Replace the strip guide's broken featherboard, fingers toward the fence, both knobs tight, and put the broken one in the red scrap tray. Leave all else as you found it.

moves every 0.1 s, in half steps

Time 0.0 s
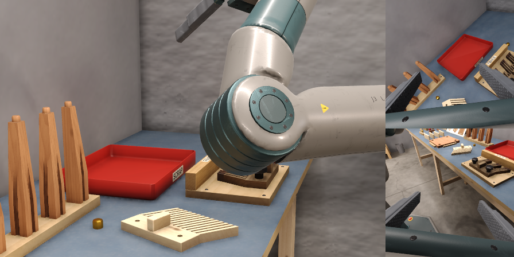C512 R630559580437547438440521577128e715597600 L506511501441555560580524556128e516530405

R503498500 L503498500
B499503503
B495511511
L501498496 B489521521
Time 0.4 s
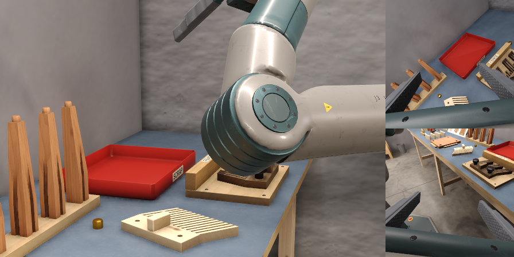C512 R626559577438546436438521576128e712597599 L504511496440555558578525557128e516530401

B484531532
B479540541
B475548549
B472553555
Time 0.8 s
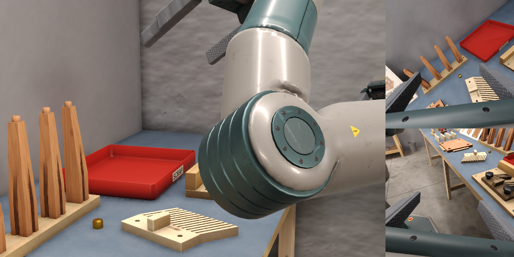C512 R602559552447547429429521567128e687597587 L491511456433555550570525567128e516530368

B470556559
B469558561
B469558561
B470556559
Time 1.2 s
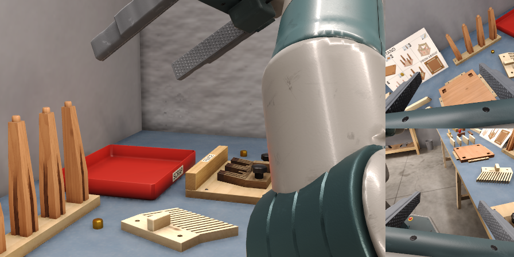C512 R574559514461547421418521553128e652597564 L482511399425555538557524578128e523530317

B472552554
B476546548
B480539540
B485530531
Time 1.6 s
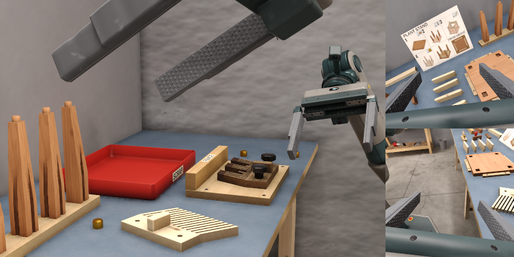C512 R559558482472547416412521542128e627597541 L483511356421555527546524585128e535529278

B490520521
B495509510
hold
hold
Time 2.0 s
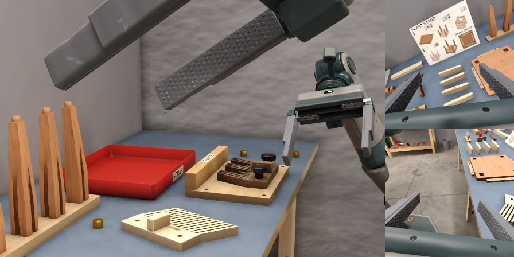C512 R556559476474547416410521539128e622597534 L484511348420555525544525586128e539529267

hold
hold
hold
hold
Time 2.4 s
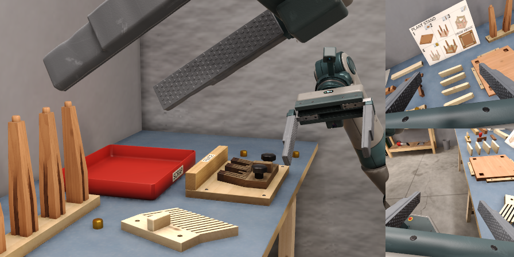C512 R556559475474547416410521539128e621597534 L484511347420555525544524587128e539530268

hold
R490502529506530481493e538466547
R478506553510560463486e556442572
R467508579512588446500e560424583
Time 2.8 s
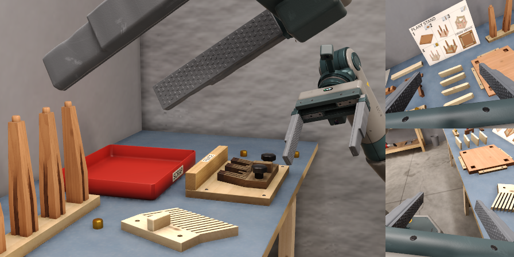C512 R554559480465554423422529556114e625593539 L484511348420555525544524586128e539530268

R466510589509600440493e542424569
R464510595506608440500e525424556
R467510595504612440493e515416552
R469510594499614442500e515400555
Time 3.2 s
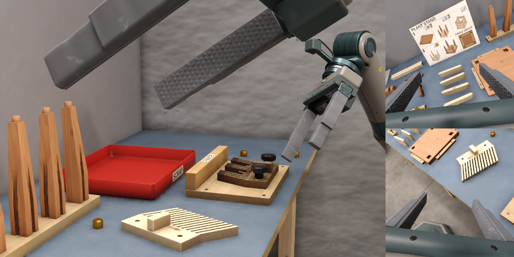C512 R548561495449571452479544587100e631581549 L484511348420555525544524586128e539530268

R472508594494616445493e510386553
R475506594491616448500e507376551
R478506591488618451493e500368544
R481506591487618452500e494364536
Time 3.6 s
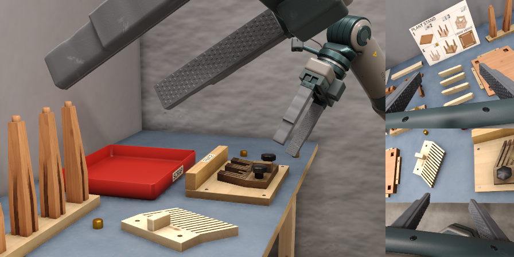C512 R544563510451585481548545576086e632562557 L484511348420555525544524586128e539530268

R483506588484620455493e490366526
R485504587484620458500e481372515
R486504583483620460493e478376506
R487504581483620462500e469388498
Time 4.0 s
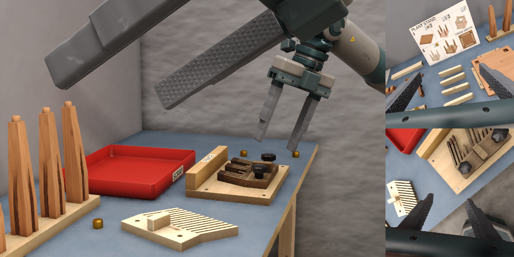C512 R541564523468595499592532523072e629541561 L484511348420555525544524586128e539530268

R487502578482622464494e466396490
R489504577483622465500e463402484
R487500573482622467494e457414479
R488500568482616470500e460416476
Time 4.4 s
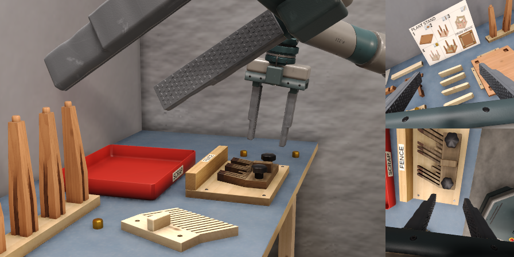C512 R538565535489599504589511457060e624524559 L484511348420555525544524586128e539530268

R488498560483604474500e465428476
R493498543489572482500e474448481
R498498523497540492500
R500498508500516497500
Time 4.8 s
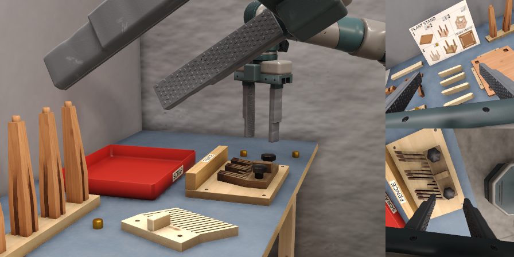C512 R537565542500600500567499425060e619515556 L484511348420555525544524586128e539530268

hold
hold
hold
R503520500501500501496
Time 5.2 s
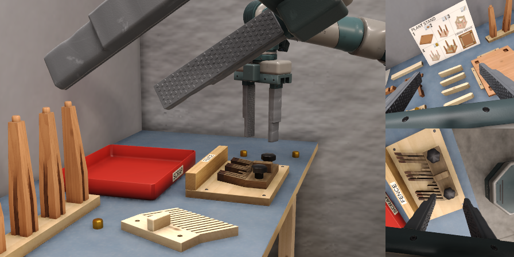C512 R537565542500600500566500425058e619515555 L484511348420555525544524586128e539530268

R503540500501500501491
R503564500
R501576501
R500576500
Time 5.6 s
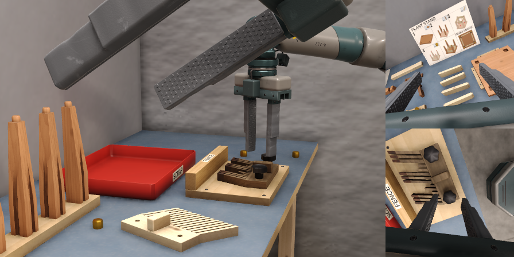C512 R537576542500600501566500424051e619519556 L484511348420555525544524586128e539530268

R501570499
R501560499
R503550500
R503534500
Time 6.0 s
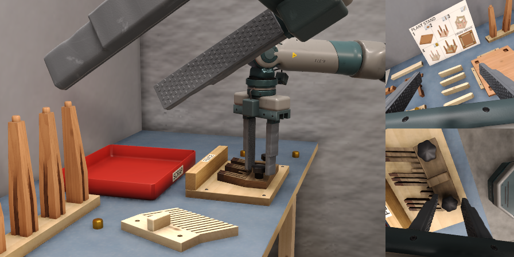C512 R536585542500600500566500425051e620524557 L484511348420555525544524586128e539530268

hold
hold
hold
R503500500500500500460
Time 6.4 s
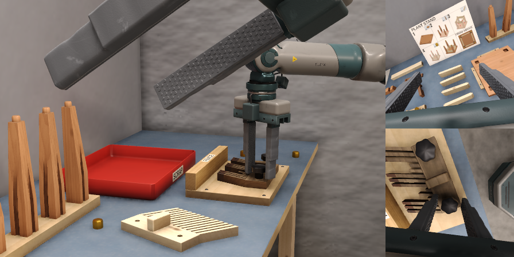C512 R536587542500600500566500425048e620526557 L484511348420555525544524586128e539530268

R503498500500500500460
R503498500500500500467
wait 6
R506496500
hold
hold
hold
R506496500500452500500
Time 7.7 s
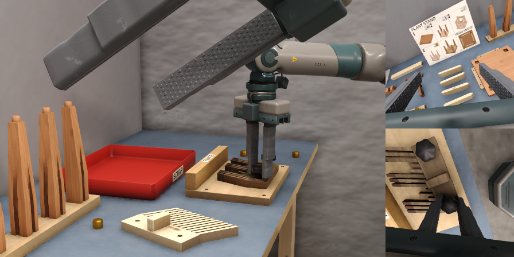C512 R536587542500600501566500424032e620525557 L484511348420555525544524586128e539530268

R504496498500404500500
R504496498499366499500
R504496498499352499500
R507496498499348499500
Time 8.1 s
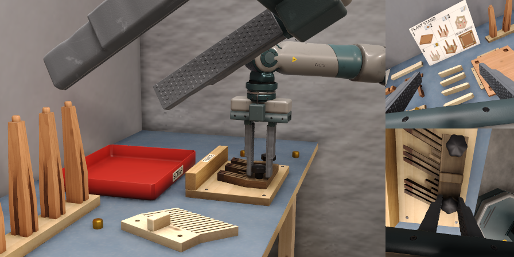C512 R536587542500600500597500474032e620526557 L484511348420555525544524586128e539530268

R507496498499346499500e499498499
R507496498499344499500
R510496498500344500500
R510496498501344499500
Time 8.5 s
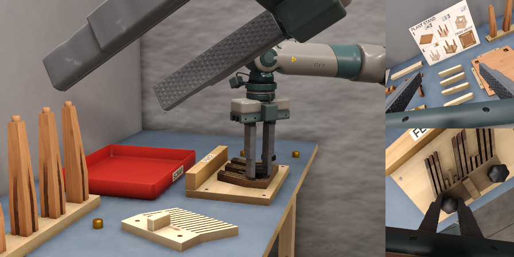C512 R536587542499600500583501556032e620526557 L484511348420555525544524586128e539530268

R510496498501344499500
R511496500501346499500
R511496500501346499500
R513496501501346499500
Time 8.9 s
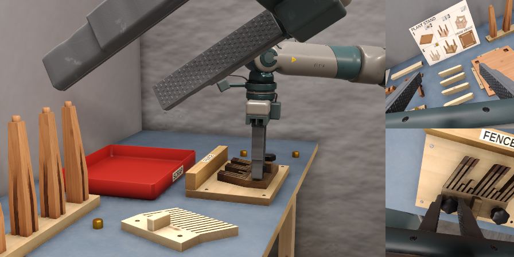C512 R535587541499600500513500599032e620527557 L484511348420555525544524586128e539530268

R513496501501344499500e500498500
R513496504501344499500
R513496504501344499500
R512496505501346499500
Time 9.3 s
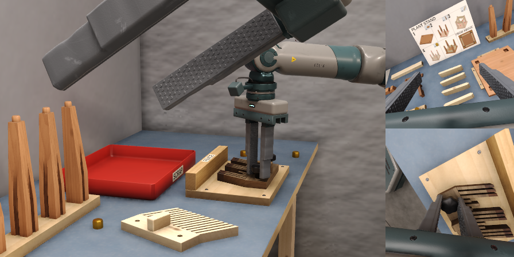C512 R535587541499600499433500575032e620527557 L484511348420555525544524587128e539530268

R512496505503346500500
R512496508503346500500
R510496507503346500500
R509496508503346500500
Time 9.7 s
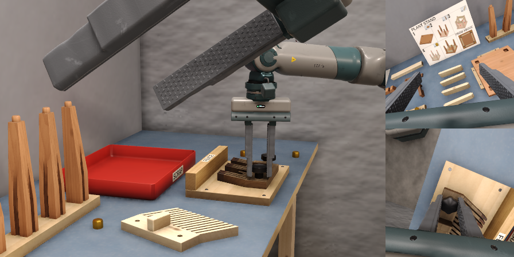C512 R536587541500600499400500499032e620528557 L484511348420555525544524586128e539530268

R509496508501346501500e500498500
R509496508501346501500e500496500
R506496508501346501500e500494500
R506496508501348501500
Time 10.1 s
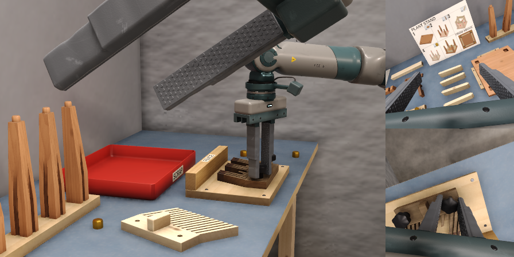C512 R536587541501600499435500424032e620528557 L484511348420555525544524586128e539530268

R504496507501384501500
R504496507500430503512
hold
hold
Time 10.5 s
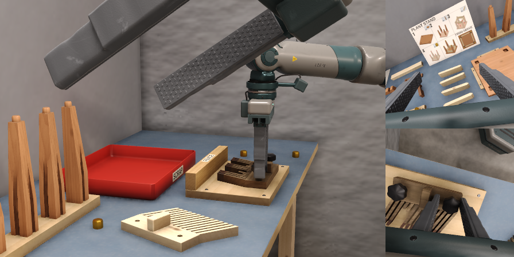C512 R537586542500600500479500402044e620528557 L484511348420555525544524586128e539530268

R501498499500496500500
hold
hold
hold
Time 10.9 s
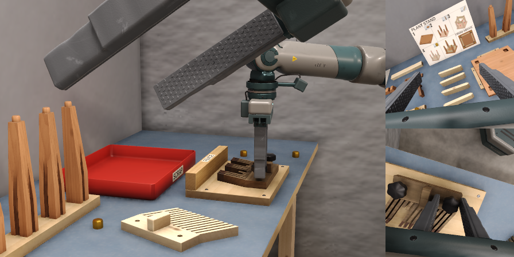C512 R537586542500600500481500402044e620528557 L484511348420555525544524586128e539530268

hold
R503500500501548501500
R503500500501596501500
R503500500500634500500
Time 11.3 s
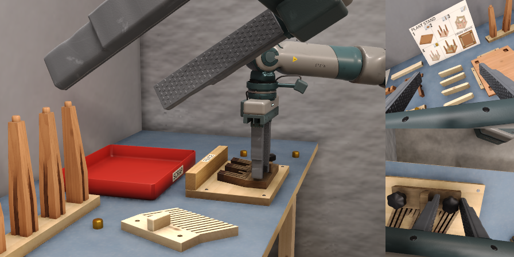C512 R537586541500600500453500411044e620528557 L484511348420555525544524586128e539530268

R501498501500646500500
R501498501500652500500
R503498500500652500500
R503498500500654500500e499494499
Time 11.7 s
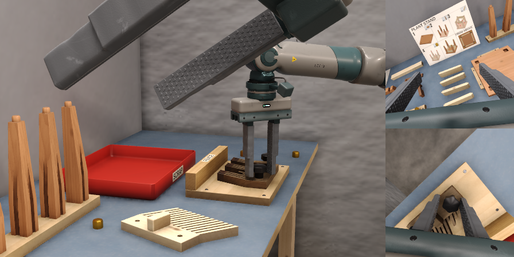C512 R537586542501600500403501475044e620528557 L484511348420555525544524586128e539530268

R503498500500654500500
R501498501501654501500
R501498499501654501500
R501498499501654501500
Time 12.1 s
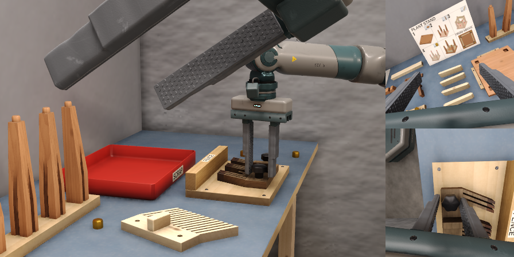C512 R537586542501600500418500557044e620527557 L484511348420555525544524586128e539530268

R503498500499654501500
R503498500499654501500
R501500501499652501500e500496500
R501500501500652500500
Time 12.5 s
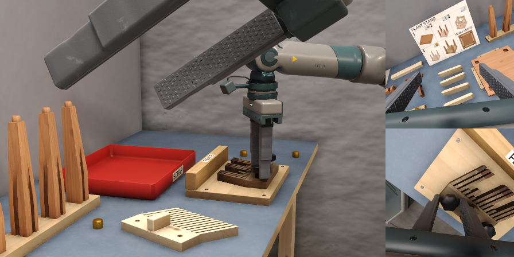C512 R537586542500600500489500599044e620527557 L484511348420555525544524586128e539530268

R501498501500654500500
R503498500500654500500
R503498500500654500500
R503498500500654500500
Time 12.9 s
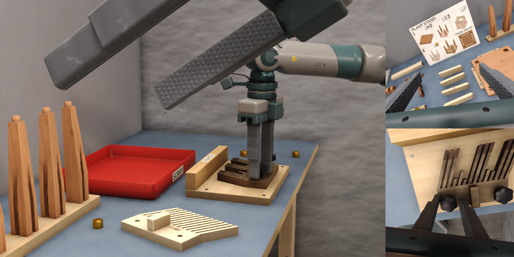C512 R537586542500600499567500574044e620527557 L484511348420555525544524586128e539530268

R503500500500654500500
R503500500500654500500e499492499
R503500500500652500500
R501498501501652499500
